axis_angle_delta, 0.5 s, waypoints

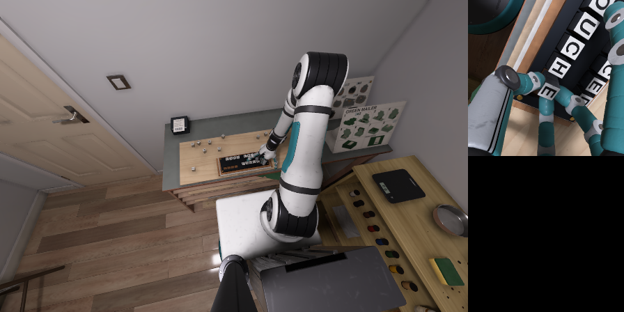R 440 -86 883, 2 15 -99, 92 -39 -4, 14, tips 0 -15 146, 89 -29 145, 10 13 147, -8 12 146, -89 -29 145. Base. Head -10 60. Camera 8 174 1748, 49 -9 -87, -17 -98 0

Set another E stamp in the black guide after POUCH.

position: 0.0 0.1 -0.4; gripper: 0.0; thumb: 0.0 0.8 -0.4; index: 0.0 0.0 0.0; middle: -0.6 -1.0 -0.6; ring: 0.4 -0.3 -0.2; little: 0.0 0.0 0.0
head: -0.1 0.0
